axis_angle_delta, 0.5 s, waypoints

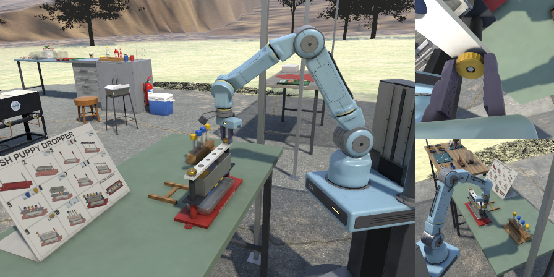R 526 -131 186, 0 0 -100, 49 -87 0, 29. Camera 798 1012 596, -17 -93 -33, -98 19 -2

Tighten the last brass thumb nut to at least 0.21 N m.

position: 0.0 -0.3 0.1; rotation: 0.00 0.00 -1.00 7.2; gripper: 4.3
